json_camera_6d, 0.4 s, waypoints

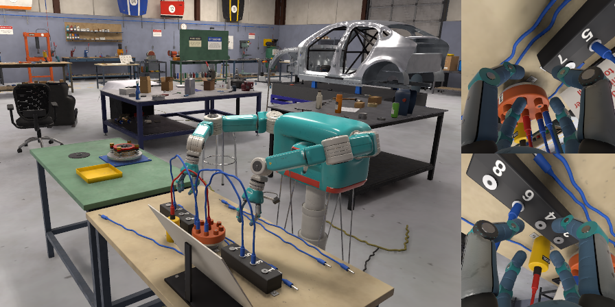R -198 165 1765, -20 98 8, 60 19 -78, 47, tips 0 -30 123, 30 0 123, 0 31 123, -31 0 123. L 61 255 1517, -27 96 8, 56 23 -79, 48, tips 0 30 123, 30 0 123, 0 -31 123, -31 0 123. Base. Camera 803, 2 -96 -28
{"right": {"position": [-0.198, 0.165, 1.765], "rotation": [0.773, 0.111, 0.625, 0.601, 0.188, -0.777], "gripper": 0.047, "thumb": [0.000, -0.030, 0.123], "index": [0.030, 0.000, 0.123], "middle": [0.000, 0.031, 0.123], "ring": [-0.031, 0.000, 0.123]}, "left": {"position": [0.061, 0.255, 1.517], "rotation": [0.780, 0.168, 0.603, 0.564, 0.229, -0.794], "gripper": 0.048, "thumb": [0.000, 0.030, 0.123], "index": [0.030, 0.000, 0.123], "middle": [0.000, -0.031, 0.123], "ring": [-0.031, 0.000, 0.123]}, "base": [0.000, 0.000, 0.000]}

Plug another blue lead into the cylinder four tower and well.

{"right": {"position": [-0.210, 0.167, 1.824], "rotation": [0.579, -0.162, 0.799, 0.789, 0.358, -0.499], "gripper": 0.047, "thumb": [0.000, -0.030, 0.123], "index": [0.030, 0.000, 0.123], "middle": [0.000, 0.030, 0.123], "ring": [-0.030, 0.000, 0.123]}, "left": {"position": [0.098, 0.280, 1.478], "rotation": [0.956, 0.011, 0.293, 0.292, 0.045, -0.955], "gripper": 0.048, "thumb": [0.000, 0.030, 0.124], "index": [0.030, 0.000, 0.124], "middle": [0.000, -0.031, 0.123], "ring": [-0.030, 0.000, 0.123]}, "base": [0.000, 0.000, 0.000]}
